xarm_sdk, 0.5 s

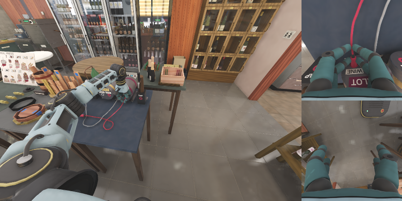R 385 -381 333, 0 0 -100, 0 100 0, 112, tips 19 -66 131, 19 66 131, -19 66 131, -19 -66 131. L 543 461 68, 2 1 -100, -19 98 1, 0, tips 18 8 132, 19 -9 132, -19 -8 130, -19 17 130. Base. Head 27 40. Camera 131 40 529, 68 35 -65, 45 -89 0
right.set_servo_cartesian([385.2, -380.6, 332.6, -180.0, -0.1, 180.0])
right.set_gripper_position(850)
right.move_thumb(18.6, -65.9, 131.2)
right.move_index(18.6, 65.7, 131.2)
right.move_middle(-18.6, 65.7, 131.2)
right.move_ring(-18.6, -65.7, 131.2)
left.set_servo_cartesian([542.7, 460.6, 68.5, 179.6, 1.5, -168.9])
left.set_gripper_position(1)
left.move_thumb(18.4, 7.7, 131.8)
left.move_index(18.6, -8.7, 131.8)
left.move_middle(-18.6, -7.7, 130.4)
left.move_ring(-18.6, 17.1, 130.4)
base.move(0.0, 0.0, 0.0)
head.move(27.0, 40.0)

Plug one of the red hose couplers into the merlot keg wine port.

right.set_servo_cartesian([384.1, -381.5, 332.7, -180.0, -0.1, 180.0])
left.set_servo_cartesian([528.9, 458.2, 88.2, 179.6, 1.4, -168.9])
left.set_gripper_position(366)
left.move_thumb(18.5, 31.6, 131.0)
left.move_index(18.6, -31.5, 131.0)
left.move_middle(-18.6, -32.0, 131.2)
left.move_ring(-18.6, 32.8, 131.2)
base.move(0.1, 0.0, 0.0)
